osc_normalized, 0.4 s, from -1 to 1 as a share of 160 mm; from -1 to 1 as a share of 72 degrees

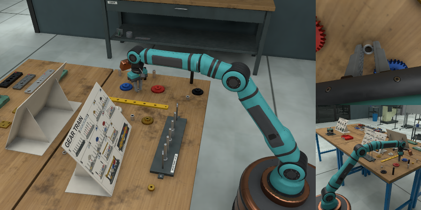R 993 -17 875, 0 0 -100, 49 87 0, 19. Base. Camera 313 1238 1818, 32 -73 -60, -92 -40 0

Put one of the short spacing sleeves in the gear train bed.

[-0.058, 0.072, 0.112, 0.000, 0.002, 0.000, 0.86, 0.000, 0.000, 0.000]
